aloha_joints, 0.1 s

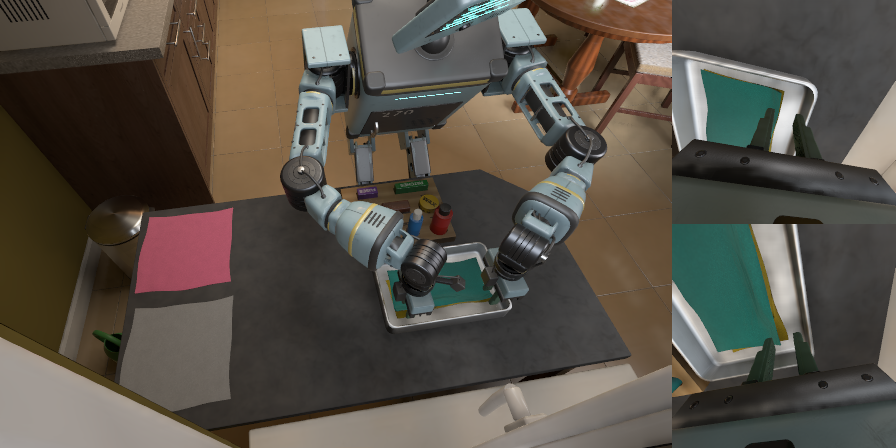R joints 115 21 -84 68 -99 89 -43, 632 -136 64, 0 0 -100, 100 0 0, 27. L joints 116 11 -85 62 80 -89 -39, 631 68 67, 2 0 -100, 100 0 2, 27. Torso joints 296. Base. Camera 975 -351 925, -58 8 -81, 15 99 -1
[2.020, 0.195, -1.484, 1.090, 1.404, -1.548, -0.683, 0.24, 2.005, 0.358, -1.469, 1.190, -1.733, 1.557, -0.748, 0.24, 0.296, 0.000, 0.000, 0.000]

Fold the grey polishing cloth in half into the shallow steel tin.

[2.041, 0.196, -1.493, 1.093, 1.424, -1.554, -0.681, 0.24, 2.019, 0.360, -1.462, 1.194, -1.724, 1.573, -0.746, 0.24, 0.296, 0.000, 0.000, 0.000]
